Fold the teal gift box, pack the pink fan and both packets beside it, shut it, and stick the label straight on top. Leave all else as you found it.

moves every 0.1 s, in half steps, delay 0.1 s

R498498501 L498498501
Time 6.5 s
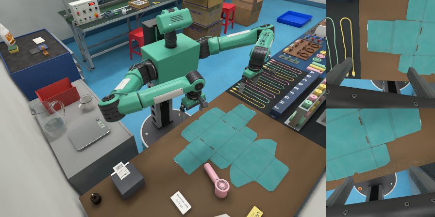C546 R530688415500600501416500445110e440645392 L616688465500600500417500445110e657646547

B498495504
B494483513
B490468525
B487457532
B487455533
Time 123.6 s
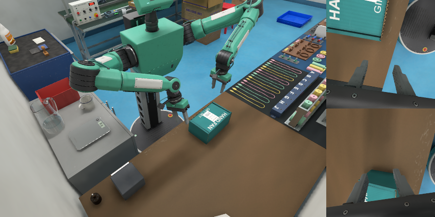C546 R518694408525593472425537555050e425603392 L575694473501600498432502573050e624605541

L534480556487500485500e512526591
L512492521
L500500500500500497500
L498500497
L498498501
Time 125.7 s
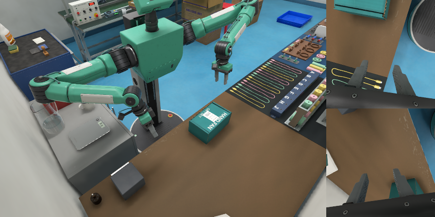C546 R480685385535592482474528593050e370627406 L581690483510599489433514573050e627610562

R401472438522540482500
R401472438522540482500
R402472436520540484500
R402472436520542484500
R408474442521540485500
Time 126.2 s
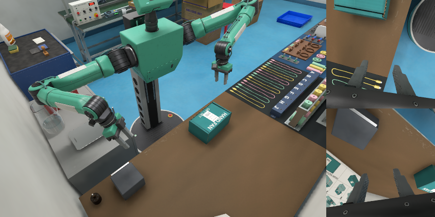C546 R453677367545588486514509599050e352646423 L581690483510599489433514573050e627610561

R442484465513524491500e489524520
hold
hold
R504498502
hold
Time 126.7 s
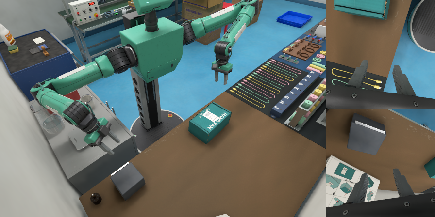C546 R443675361548587486528500596050e348652428 L581690483510599489433514573050e627610561

hold
B500500495
B499501487
B499502477
B498503467
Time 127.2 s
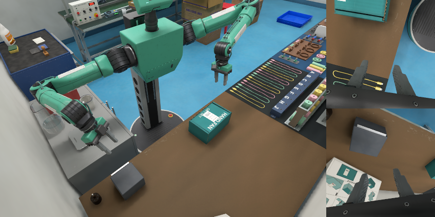C546 R439675361547587485531500595050e347651430 L580690481509599489435514574050e628610559

B498504457
B497505449
B497505442
B496506435
B496506429
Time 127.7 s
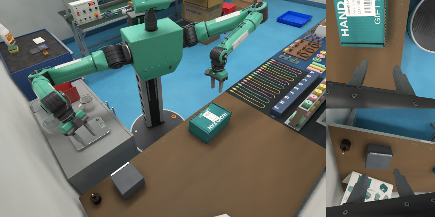C546 R410675373544587476547500588050e333651454 L570690465507599488449514585050e631610535

B496507425
B496507421
B496507418
B496507416
B496508417
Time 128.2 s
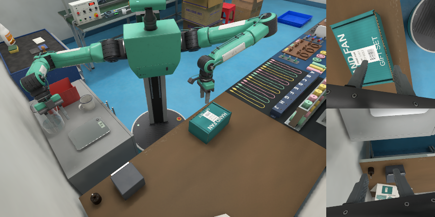C546 R368675401535587465570500571050e318651500 L548690443503599486475514596050e627610495

B496508419
B496507421
B496507424
B496506430
B496505436
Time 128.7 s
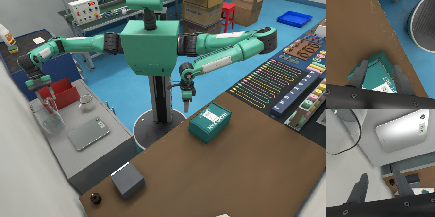C546 R337675441524587456588500548050e317651551 L521690429499599486504514599050e611610455

B497505442
B498505450
B498504459
B498503468
B499502477
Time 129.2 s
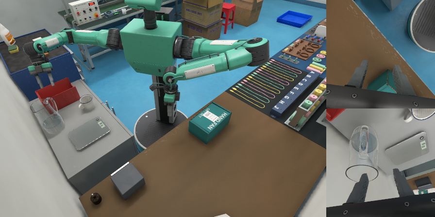C546 R323675470515587452595500530050e325651584 L502690424497599486523514596050e593610431

B499501487
hold
hold
hold
hold
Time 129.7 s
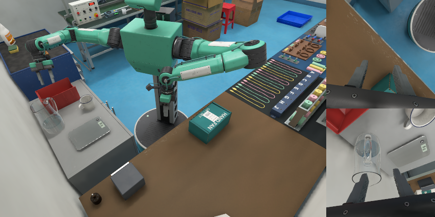C546 R321675476513587452596500527050e328651592 L498690424496599486526514596050e589610426

hold
R487534509500516500504
R474570515500532500506
R471582515499534498500
R477576506500528500500
R484570491500520500500
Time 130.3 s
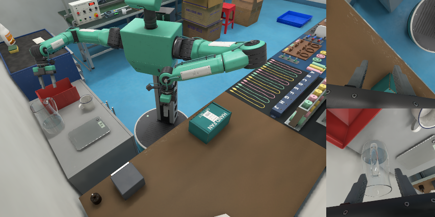C546 R317687478505587450599500510056e330655596 L498690424496599486526514596050e589610427

R492566481498512501500
R496560473
R499556471e480464468
R501548473
R504540478
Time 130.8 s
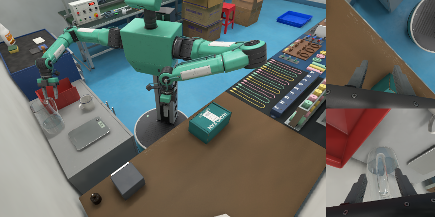C546 R314704472500586450600500500056e328650592 L498690424496599486526514596050e589610427

R502528482
R502522489
R503512493
hold
hold
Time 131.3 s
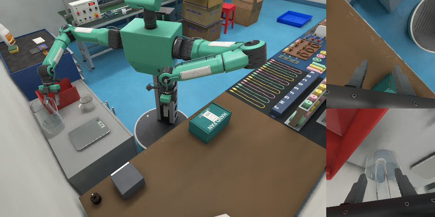C546 R314713468500586450600500500056e326647587 L498690424496599486526514596050e589610427

R501496502500500500486
hold
hold
hold
R503498500501500502486
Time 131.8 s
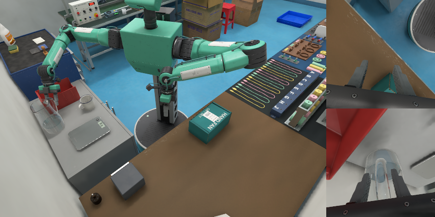C546 R314713468500586450600500500042e326647587 L498690424496599486526514596050e589610427

hold
hold
hold
R502496503500500500486
hold
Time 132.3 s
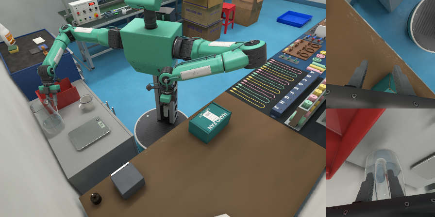C546 R314713468500587450600500500028e325647586 L498690424496599486526514596050e589610427

hold
hold
hold
R501498502498500501490
hold
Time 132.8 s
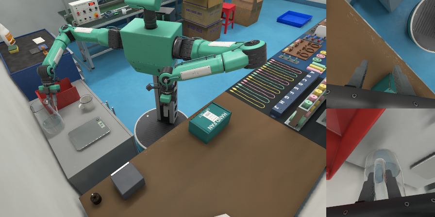C546 R314713468500587450600500500021e325647586 L498690424496599486526514596050e589610427

hold
R503496500498504501500
R507494500498506501500
R514494495498510501500
R520494494498512501500
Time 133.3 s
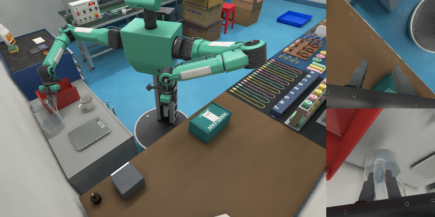C546 R314713468499587450600500498021e326647586 L498690424496599486526514596050e589610427

R525494490498514501500
R526496489498516501500
R528494488500516500500
R528494488498518501500
R530494487498518501500
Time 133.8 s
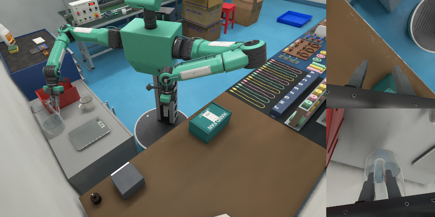C546 R320713465492587451599500483021e325646584 L498690424496599486526514596050e589610427

R530496487498516501500
R528496488500516500500
R528494488500516500500
R525494487498514501500
R521496488498512501500
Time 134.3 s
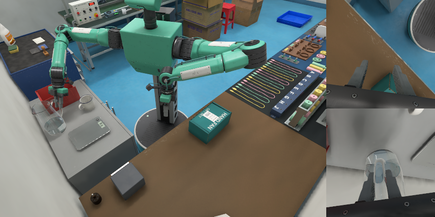C546 R326713462483587453594500465021e323643578 L498690424496599486526514596050e589610427

R516496491498508501500
R511496495500504500500
R508496497
hold
hold
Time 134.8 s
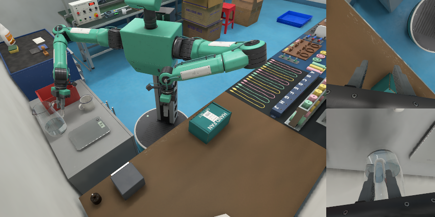C546 R329713460479587455591500458021e321642573 L498690424496599486526514596050e589610427

hold
R503496500500498500513
hold
hold
hold
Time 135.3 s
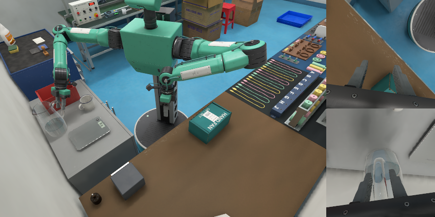C546 R330713460479587455591500458034e321642573 L498690424496599486526514596050e589610427

R502500503500500500520
hold
hold
hold
R503486508
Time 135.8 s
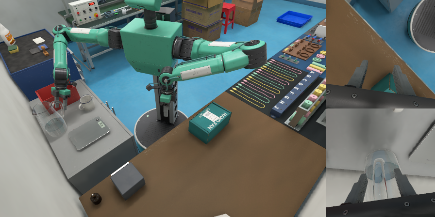C546 R330713460479587455591500458054e321642573 L498690424496599486526514596050e589610427

R508466519
R516444530
R522428538
R522418543
R521416544
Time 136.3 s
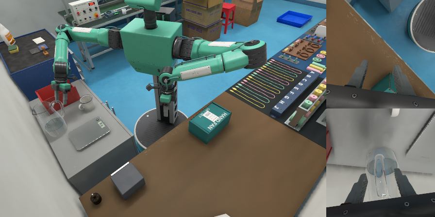C546 R332702465479587455591500458054e324644581 L498690424496599486526514596050e589610427

R522414546
R522414546
R518432536
R510466518
R503490505
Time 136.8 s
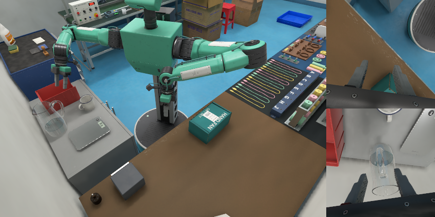C546 R337681476479587454591500458054e328648591 L498690424496599486526514596050e589610427

hold
hold
hold
hold
hold
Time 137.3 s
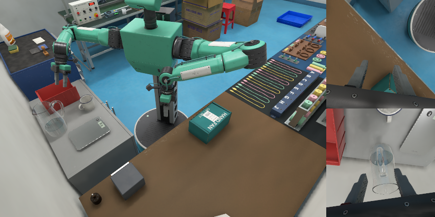C546 R338680477479587455591500458054e328648591 L498690424496599486526514596050e589610426

hold
hold
hold
hold
hold
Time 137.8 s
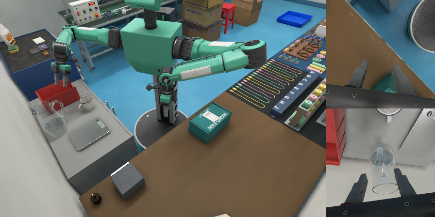C546 R338680477479587455591500458054e328648591 L498690424496599486526514596050e589610427

done
